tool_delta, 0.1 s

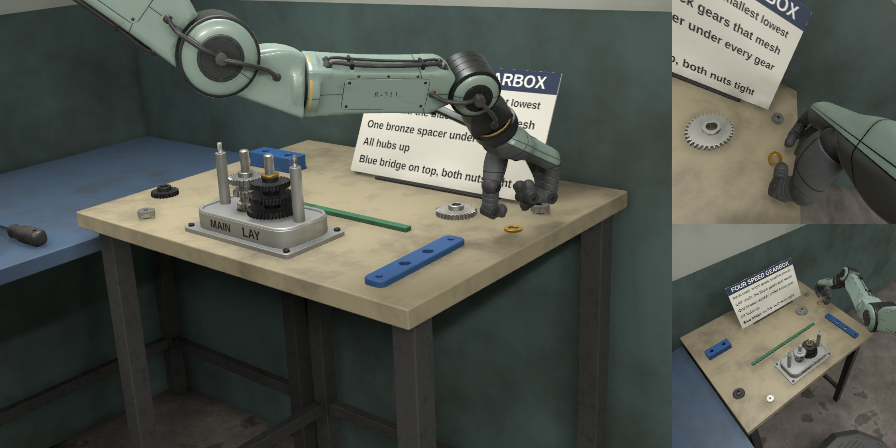R 243 467 1378, -6 99 10, 84 0 54, 17, tips 22 31 129, 23 81 130, 8 52 90, -13 48 80. Base. Camera 494, -2 32 95, 100 6 0

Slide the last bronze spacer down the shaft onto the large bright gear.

R504504518500500500501t500500500i500500500m500500500r500500500 B500500500
